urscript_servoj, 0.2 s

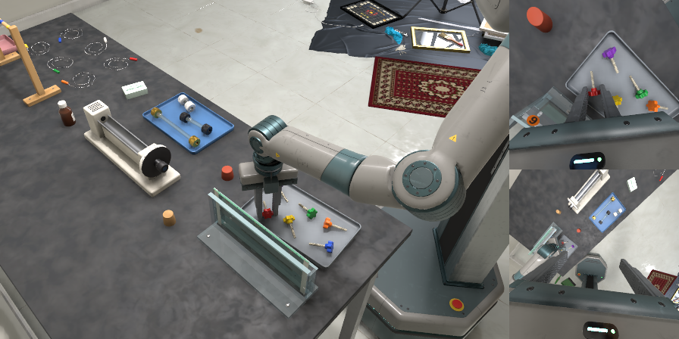R joints 112 2 -94 60 -69 98 -122, 675 49 583, 0 0 -100, 0 -100 0, 128. L joints 36 40 -57 86 53 -79 -36, 573 311 23, 1 -3 -100, -96 -29 0, 29. Torso joints 911. Camera 507 1005 888, 10 -69 -72, -99 -12 -1
servoj([1.9556, 0.0304, -1.6451, 1.0390, -1.2090, 1.7115, -2.1225]) # right
rq_move(0) # right
servoj([0.6282, 0.7016, -0.9937, 1.5039, 0.9191, -1.3836, -0.6354]) # left
rq_move(198) # left
set_torso([0.911])

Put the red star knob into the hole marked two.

servoj([0.6312, 0.7117, -0.9901, 1.5261, 0.9250, -1.3973, -0.6271]) # left
rq_move(255) # left
